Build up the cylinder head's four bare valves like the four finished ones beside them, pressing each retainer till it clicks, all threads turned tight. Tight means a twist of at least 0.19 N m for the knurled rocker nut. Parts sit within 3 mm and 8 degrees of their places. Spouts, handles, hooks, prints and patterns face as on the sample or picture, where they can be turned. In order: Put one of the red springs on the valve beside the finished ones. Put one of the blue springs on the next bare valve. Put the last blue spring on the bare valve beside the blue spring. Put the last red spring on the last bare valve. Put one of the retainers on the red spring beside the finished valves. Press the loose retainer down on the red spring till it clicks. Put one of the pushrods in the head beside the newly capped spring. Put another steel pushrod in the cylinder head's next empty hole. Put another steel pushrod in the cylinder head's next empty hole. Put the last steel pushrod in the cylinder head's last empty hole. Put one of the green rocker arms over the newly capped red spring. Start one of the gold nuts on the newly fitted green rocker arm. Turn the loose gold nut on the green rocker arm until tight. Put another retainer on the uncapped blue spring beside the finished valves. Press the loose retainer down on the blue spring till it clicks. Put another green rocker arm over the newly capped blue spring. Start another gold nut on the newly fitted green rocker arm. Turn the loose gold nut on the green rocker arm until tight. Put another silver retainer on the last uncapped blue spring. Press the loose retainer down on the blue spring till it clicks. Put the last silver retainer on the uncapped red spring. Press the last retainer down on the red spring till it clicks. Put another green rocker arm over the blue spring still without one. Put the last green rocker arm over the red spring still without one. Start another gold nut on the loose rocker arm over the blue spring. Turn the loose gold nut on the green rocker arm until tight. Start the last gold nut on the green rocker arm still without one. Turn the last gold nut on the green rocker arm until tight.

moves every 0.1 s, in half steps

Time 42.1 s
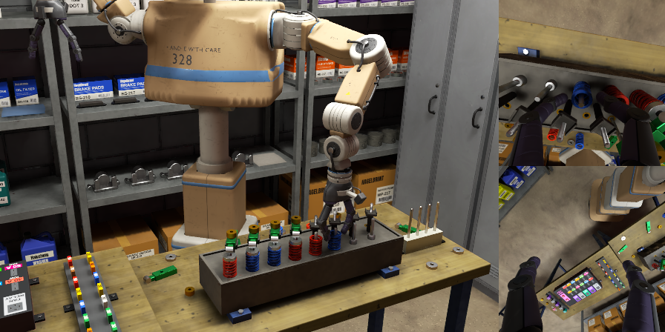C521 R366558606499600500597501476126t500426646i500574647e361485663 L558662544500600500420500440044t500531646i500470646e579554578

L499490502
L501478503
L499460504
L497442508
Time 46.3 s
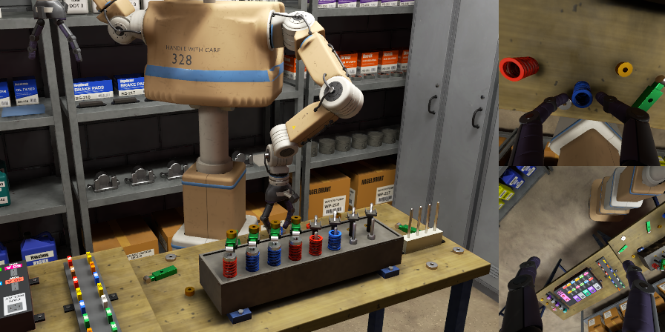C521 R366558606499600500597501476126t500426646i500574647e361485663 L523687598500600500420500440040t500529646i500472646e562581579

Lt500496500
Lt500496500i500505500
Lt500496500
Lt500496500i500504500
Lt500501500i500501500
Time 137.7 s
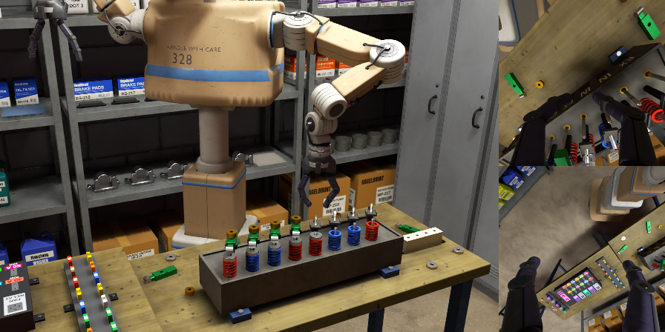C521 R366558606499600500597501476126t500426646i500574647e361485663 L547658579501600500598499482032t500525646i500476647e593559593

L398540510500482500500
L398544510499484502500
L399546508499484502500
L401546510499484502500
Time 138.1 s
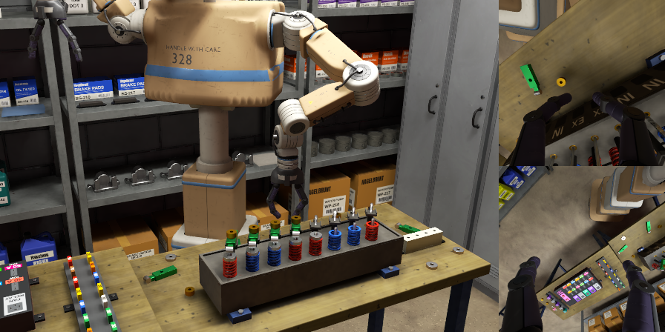C521 R366558606499600500597501476126t500426646i500574647e361485663 L525668580501600500600499494032t500525646i500476647e575572581

L404546509500484500500
L404548509500484500500e402544481
L408548507499484502500
L415546507499486502500
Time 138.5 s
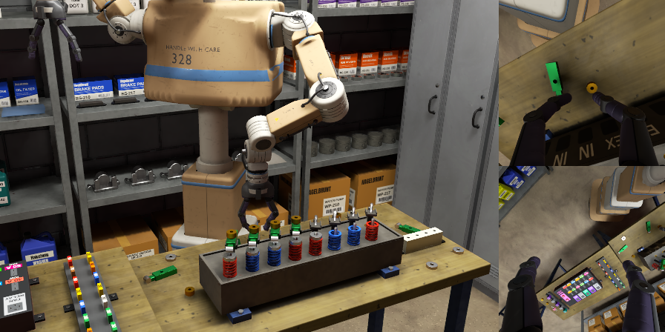C521 R365558606499600500597501476126t500426646i500574647e361485663 L505679582501600500600499506032t500525646i500476647e554582577

L428540506499488502500
L442536506499490502500
L458530505499492502500
L473522503
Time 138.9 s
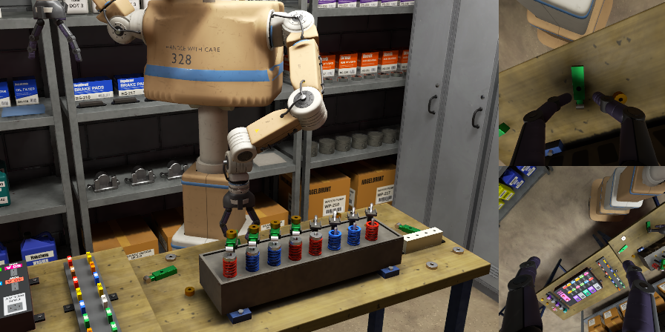C521 R365558606499600500597501476126t500426646i500574647e361485663 L493687583500600500599500513032t500525646i500476647e540589580

L488510504500498500500
hold
L503498499
L503498499
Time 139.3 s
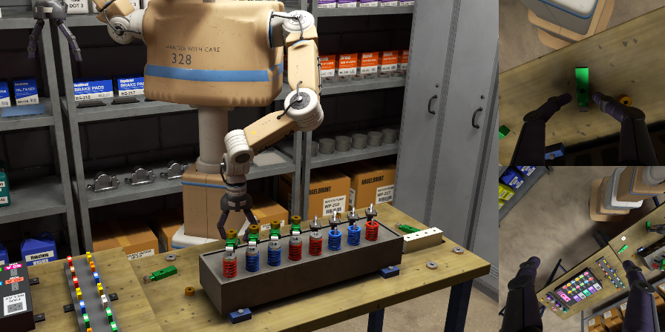C521 R365558606499600500597501476126t500426646i500574647e361485663 L492688583500600501599499514032t500525646i500476647e538590581

L502500501
L502510501
L503522502497500501500
L502524504
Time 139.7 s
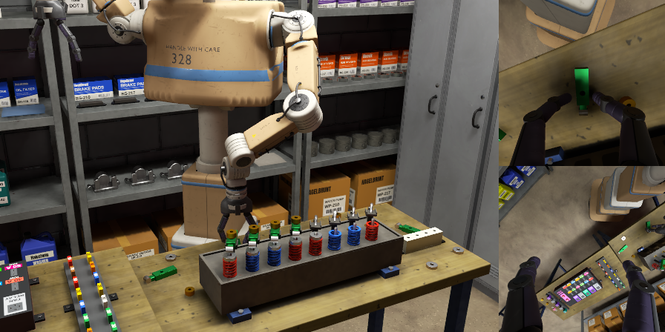C521 R365558606499600500597501476126t500426646i500574647e361485663 L492692583500600500599500514032t500525646i500476647e538591582

L502520504
hold
L503502502
hold
hold
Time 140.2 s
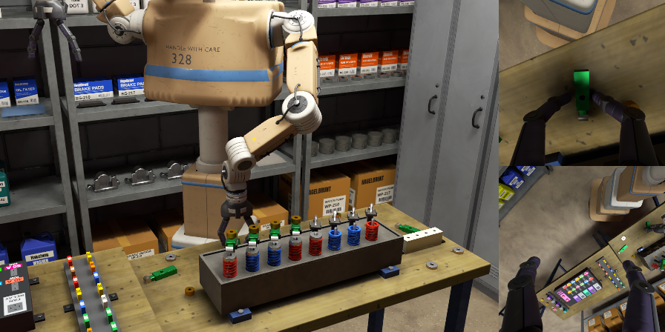C521 R365558606499600500597501476126t500426646i500574647e361485663 L492694583500600499599500514032t500525646i500476647e537592583

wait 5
Lt500495500i500505500
hold
Lt500495500i500505500
Lt500495500i500505500
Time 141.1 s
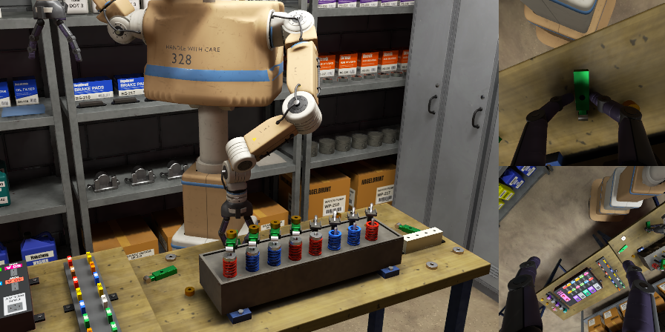C521 R365558606499600500597501476126t500426646i500574647e361485663 L492694583500600499599500514022t500520646i500481647e537592583

Lt500495500i500505500
Lt500499500i500501500
Lt500493497i500512495
Lt500485493i500524489
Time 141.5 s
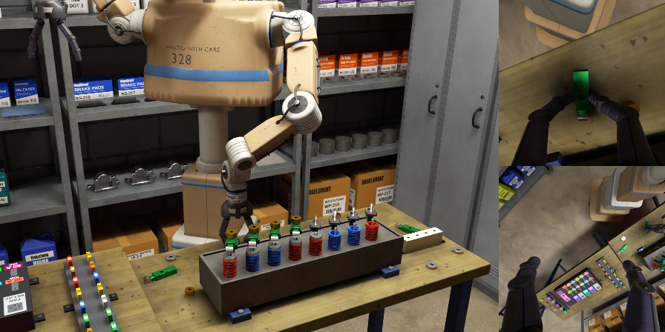C521 R365558606499600500597501476126t500426646i500574647e361485663 L492694583500600499599500514017t500517646i500483646e537592583

Lt500479490i500531484
hold
L502484501
L504462501t500480491
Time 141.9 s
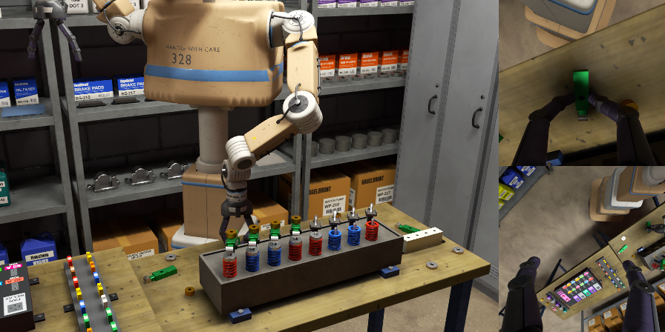C521 R365558606499600500597501476126t500426646i500574647e361485663 L492692583500600499599500514016t500516645i500484646e537592582

L509436497
L520414489502502501500e527454468
L534402479500504500500
L546402471501506498500e545432463
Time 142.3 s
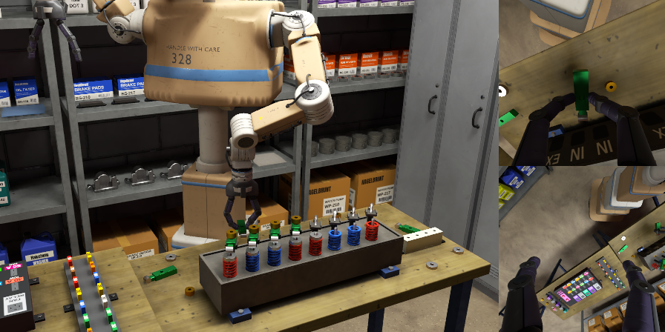C521 R365558606499600500597501476126t500426646i500574647e361485663 L497674580500600499599501512016t500516645i500484646e544583577

L555410465501506498500e546416461
L562418463501506498500e550412469
L568420457501508498500e560412480
L572424455503508499500e563418493
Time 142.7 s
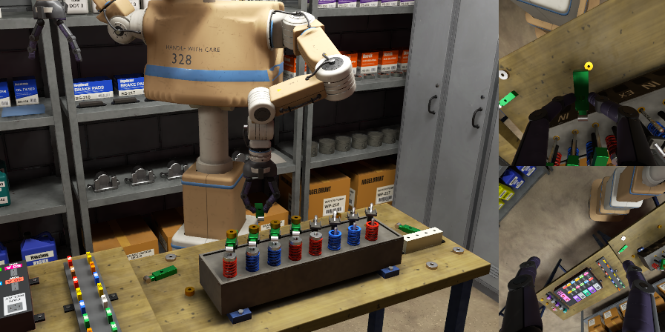C521 R365558606499600500597501476126t500426646i500574647e361485663 L510657571500600499600500506016t500516645i500484646e556566571

L573432453503508499500e567430505
L576438453500508500500e565446515
L578444450500508500500e561454520
L580450448500510500500
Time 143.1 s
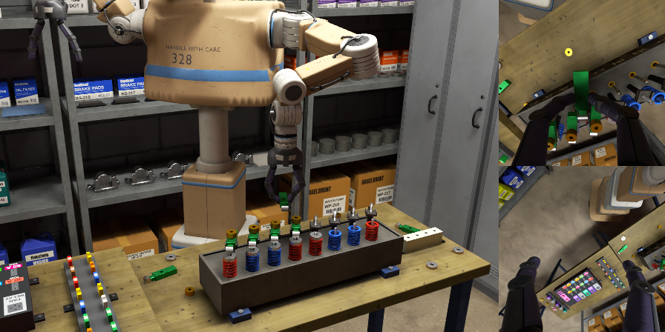C521 R366558606499600500597501476126t500426646i500574647e361485663 L527644560499600500600501500016t500516645i500484646e571553574

L578460450501510498500
L569474456501508498500
L561488462498506499500
L548504470498506499500
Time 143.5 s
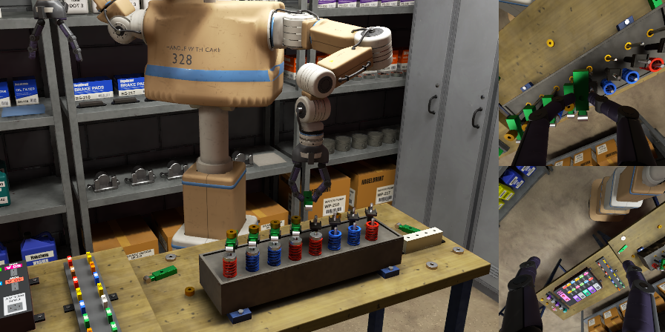C521 R366558606499600500597501476126t500426646i500574647e361485663 L541640550499600500600501494016t500516645i500484646e580549578

L535518478
L522528489
L511526495
L503512499
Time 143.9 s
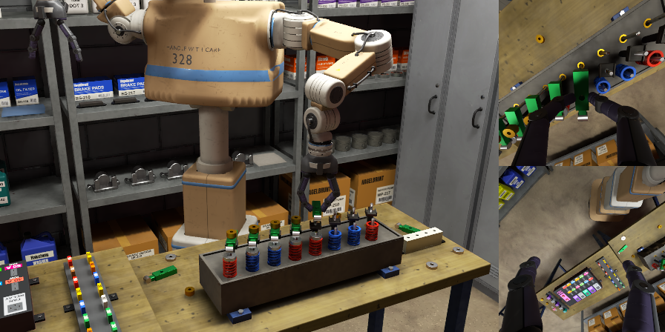C521 R366558606499600500597501476126t500426646i500574647e361485663 L545646547500600500600500493016t500516645i500484646e580551579

hold
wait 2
L501496503
hold
L498496503
